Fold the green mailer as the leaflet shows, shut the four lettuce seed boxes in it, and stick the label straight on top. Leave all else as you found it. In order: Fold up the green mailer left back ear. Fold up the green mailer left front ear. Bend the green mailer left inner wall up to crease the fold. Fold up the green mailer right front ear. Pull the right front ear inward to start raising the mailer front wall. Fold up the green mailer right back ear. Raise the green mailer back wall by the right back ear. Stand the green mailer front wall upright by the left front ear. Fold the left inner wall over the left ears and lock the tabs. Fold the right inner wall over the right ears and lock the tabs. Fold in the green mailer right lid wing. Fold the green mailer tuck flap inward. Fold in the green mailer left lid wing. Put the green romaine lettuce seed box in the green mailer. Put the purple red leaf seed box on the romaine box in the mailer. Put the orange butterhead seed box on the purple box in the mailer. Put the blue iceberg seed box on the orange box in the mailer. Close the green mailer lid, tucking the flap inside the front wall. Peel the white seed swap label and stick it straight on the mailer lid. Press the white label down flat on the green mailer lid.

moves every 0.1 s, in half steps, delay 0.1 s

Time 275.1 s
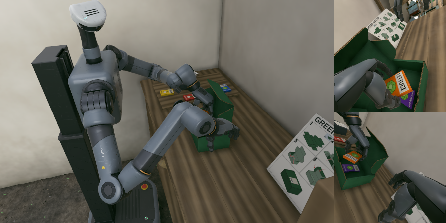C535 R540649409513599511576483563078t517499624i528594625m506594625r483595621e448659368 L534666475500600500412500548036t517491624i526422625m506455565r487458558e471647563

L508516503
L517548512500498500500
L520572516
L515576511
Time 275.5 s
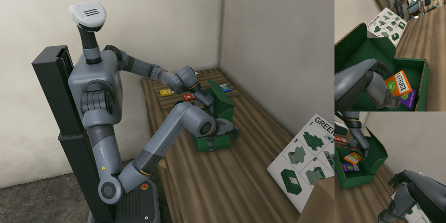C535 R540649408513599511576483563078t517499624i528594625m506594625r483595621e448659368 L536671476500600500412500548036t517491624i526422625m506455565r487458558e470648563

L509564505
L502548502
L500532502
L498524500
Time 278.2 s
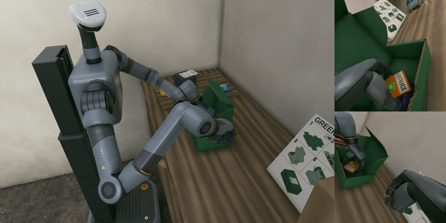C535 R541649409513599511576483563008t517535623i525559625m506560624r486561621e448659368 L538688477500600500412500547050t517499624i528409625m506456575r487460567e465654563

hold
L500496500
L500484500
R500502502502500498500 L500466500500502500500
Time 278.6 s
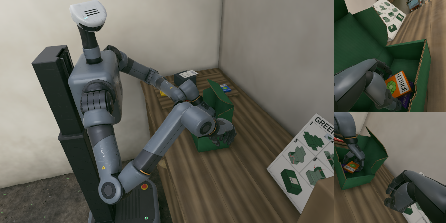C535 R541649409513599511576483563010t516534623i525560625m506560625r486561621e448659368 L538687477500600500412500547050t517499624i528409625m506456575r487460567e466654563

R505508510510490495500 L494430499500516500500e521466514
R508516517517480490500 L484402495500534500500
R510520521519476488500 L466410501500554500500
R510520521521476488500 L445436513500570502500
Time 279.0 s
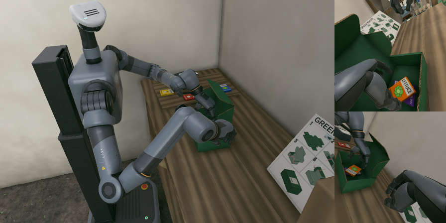C535 R542652411516596521569474568010t516534623i525560625m506560625r486561621e447661371 L536672477500600500421501562050t517499624i528409625m506456575r487460567e469648565

R510518523521476488500 L423460539500578502500
R510520523521476488500 L410476565500576500500
R510520523519476488500 L420488592500562502500
R510520523519476488500 L442492610500546502500
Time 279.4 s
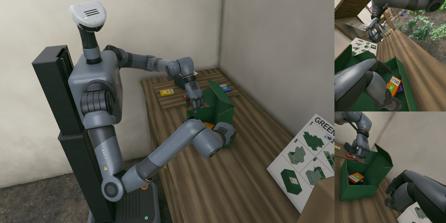C535 R545656418519589540551456574010t516534623i525560625m506560625r486561621e448666377 L518664490501600500469500595050t517499624i528409625m506456575r487460567e460638582

R512520523521474488500 L459496620500534502500
R512522523521474488500 L477500623500520504500
R512522521519476488500 L525500616500484504500
R512522523519476488500 L572500608500448502500
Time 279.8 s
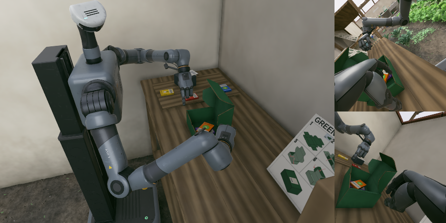C535 R547661423518580557532441574010t516534623i525561625m506560625r486561621e452669382 L515663515501600500478501598050t517499624i528409625m506456575r487460567e444631594

R516522525521476488500 L596502602500430502500
R519522528521476488500 L602502601500426500500
R521518534517478490500 L602502601502424500500
R524514542513482493500 L602502603502424500500
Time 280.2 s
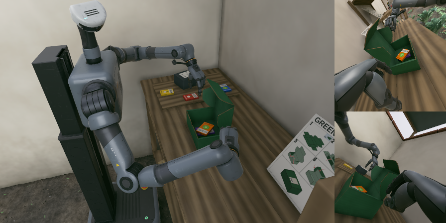C535 R551665430513569571514428568010t516534623i525561625m506560625r486561621e460669388 L536663537499600500432500573050t517499624i528409625m506456575r487460567e442629595

R526508546508490495500 L600500603502426498500
R526504546 L600502601502426498500
R508500541 L600502601500424498500
R488498539 L600500601500424498500
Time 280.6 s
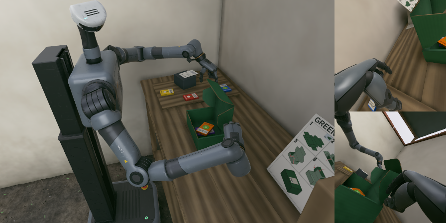C535 R555666440511567574509426566010t516534623i525561625m506560625r486561621e465669393 L558663559499600499404499526050t517499624i528409625m506456575r487460567e450630592

R475500538 L600500601502424498500
R473500539 L600504599504426498500
R471500539 L593522592504432498500
R473500539 L580542579502442498500
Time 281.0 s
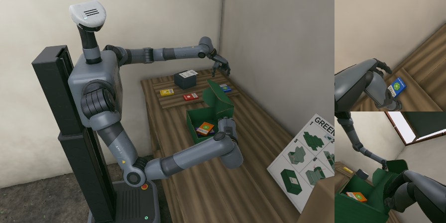C535 R549666448511567573510426566010t516534623i525560625m506560625r486561621e460672395 L578665580499600499404499474050t517499624i528409625m506456575r487460567e466630582

R473502537 L547562548502464498500
R477502532m500501500 L516568517
R486500519 L500548504502496498500
R496498502 L500518502
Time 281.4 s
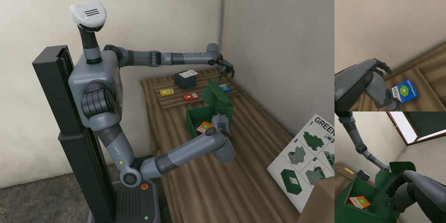C535 R545666455511567574509426566010t516534623i525560625m506560624r486561621e456674397 L585677586500600499409499458050t517499624i528409625m506456575r487460567e471632575

R511498469
R520498438m500501500 L500502498502500500500
R521500420 L500500498
R516496414
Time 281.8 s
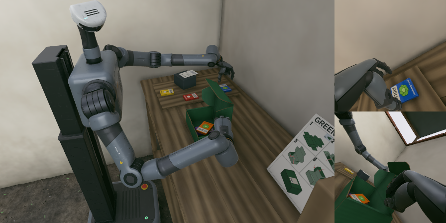C535 R548666444511567574510426566010t516534623i525560625m506561624r486561621e458672394 L585678586500600500409500458050t517499624i528409625m506456575r487460567e471633575

R507484419
R501472428m500499500
R500466430
R500468436
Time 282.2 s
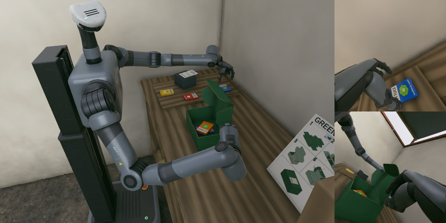C535 R549661427511567574510426566010t516534624i525560625m506560624r486561621e461668387 L585677586500600500409500458050t517499624i528409625m506456575r487460567e471633575

R498480460
hold
hold
R500500502
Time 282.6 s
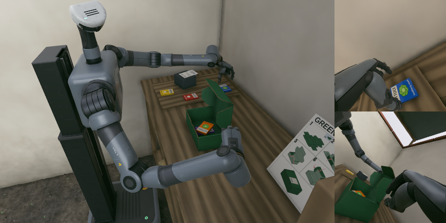C535 R549658422511567574510426566010t516534624i525560625m506560624r486561621e462666385 L585677586500600500409500458050t517499624i528409625m506456575r487460567e471633575

L500506500
L498536500
L498566500
L498566502
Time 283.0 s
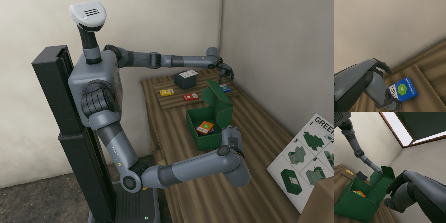C535 R549658422511567574510426566010t516534624i525560625m506560624r486561621e462666385 L584685586500600500409500458050t517499624i528409625m506456575r487460567e471635573

L500548500
L500534500
L500524498
L498512500
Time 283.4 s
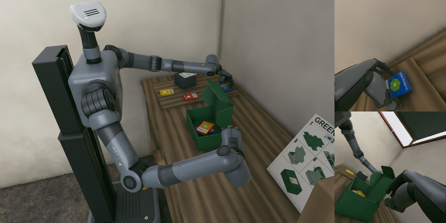C535 R549658422511567574510426566010t516534624i525560625m506560624r486561621e462666385 L585693586500600500409500458050t517499624i528409625m506456575r487460567e472638571

L498506500
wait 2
L500502500t500495500i499505500
L500498500
hold
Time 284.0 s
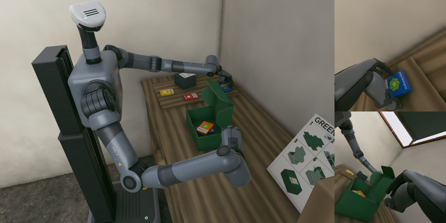C535 R549658422511567574510426566010t516534624i525560625m506560624r486561621e462666385 L585693586500600500409500458046t517496624i527412625m506456575r487460567e472638571

Lt500495500i499505500
Li499505500
Lt500496500i499505500
Lt500497500i499505500
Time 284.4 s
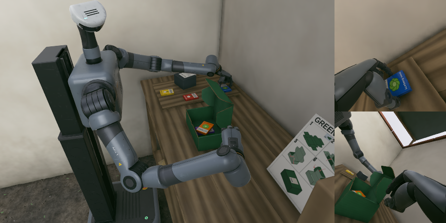C535 R549658422511567574510426566010t516534624i525560625m506560624r486561621e462666385 L584693586500600500409500458039t517492624i527417625m506456575r487460567e472638571

Lt500497500i499505500
Lt500497500i499505500
Lt500499500i500503500
Lt501495500i500506499m500500497r500500497
hold
Lt501493500i500507500m500500497r500500497
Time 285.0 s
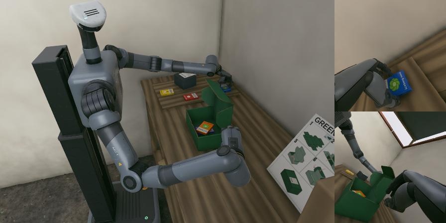C535 R549658422511567574510426566010t516534624i525560625m506560624r486561621e462666385 L585693586500600500409500458036t517491624i526421625m506456573r487459565e472638571

Lm500500497r500500497
L500498500m500500497r500500497
L500488500m500500497r500500497
L500470500e497484514
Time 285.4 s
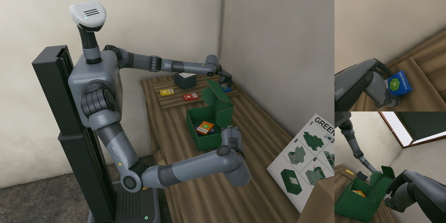C535 R549658422511567574510426566010t516534624i525560625m506560624r486561621e462666385 L585692586500600500409500458036t517491624i526421625m506456569r487459561e471638571

L500428500m500500497r500499498
L496390498500504500500
L480376482500514500500
L460394461500528502500
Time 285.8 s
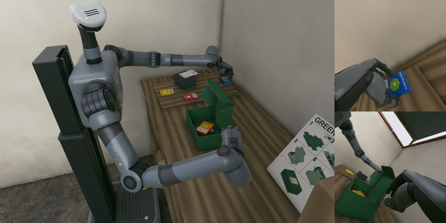C535 R549658422511567574510426566010t516534624i525560625m506560624r486561621e462666385 L583672584501600500407501462036t517490624i526421625m506456566r487459559e469631578

L434436436500546502500
L414476418500562502500
L405498408498570502500e424500551
L405500404498570502500
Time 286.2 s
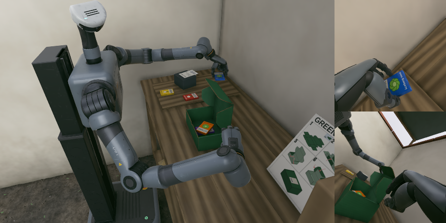C535 R549658422511567574510426566010t516534624i525560625m506560624r486561621e462666385 L566663568501600501400501503036t517490624i526421625m506456566r487458559e455631589

L405500402498570502500
L407502404498570502500
L405502406498570502500
L405502404498570502500
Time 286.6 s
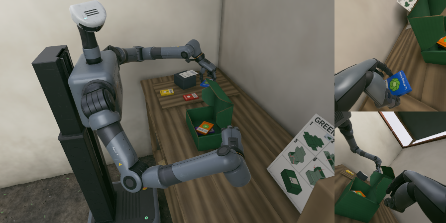C535 R549658422511567574510426566010t516534624i525560625m506560624r486561621e462666385 L549663551501600501411500546036t517490624i526421625m506456566r487458559e446630594

L405500404498570502500
L405502404498570502500
L405502406498570502500
L409502404498568504500
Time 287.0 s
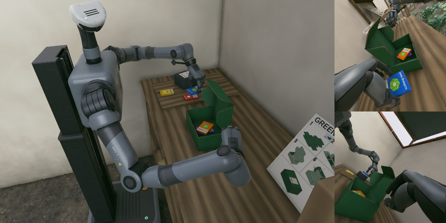C535 R549658422511567574510426566010t516534624i525560625m506560624r486561621e462666385 L526663528501600501451500587036t517490624i526421625m506456566r487458559e440629596

L424500395498554502500
L445500385498536502500
L480502375498506502500
L514504374498476500500
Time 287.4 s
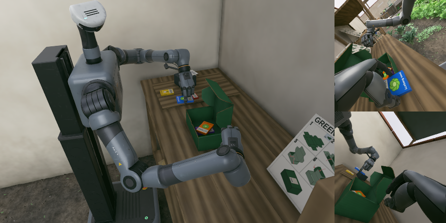C535 R549658422511567574510426566010t516534624i525560625m506560624r486561621e462666385 L514663504500600500475500597036t517490624i526421625m506456566r487458559e450634590

L547506383498452500500
L569508395498434500500
L585510416500422498500
L584510436500424496500
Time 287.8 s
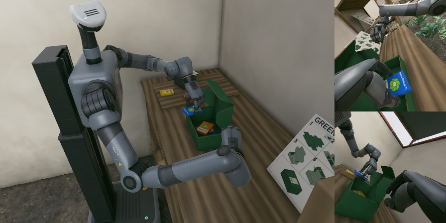C535 R549658422511567574510426566010t516534624i525560625m506560624r486561621e462666385 L527665481499600501436498576036t517490624i526421625m506456566r487458559e467641574

L555506463498452496500
L521502488498480498500
hold
hold
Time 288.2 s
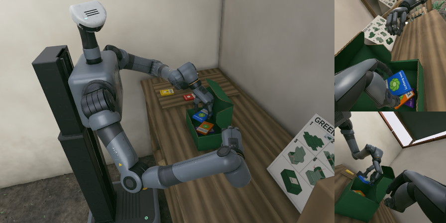C535 R549658422511567574510426566010t516534624i525560625m506560624r486561621e462666385 L534666476499600500420499561036t517490624i526421625m506456566r487458559e472643567

L500500502500500498500
hold
L508518503500494500500
L523544512500482500500
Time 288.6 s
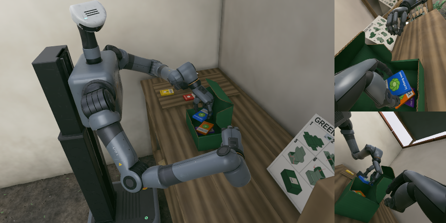C535 R549658422511567574510426566010t516534624i525560625m506560624r486561621e462666385 L535667477500600500419500559036t517490624i526421625m506456566r487458559e471643567

L529562513500476500500
L525564512500478500500
L515556507500486500500
L506540503
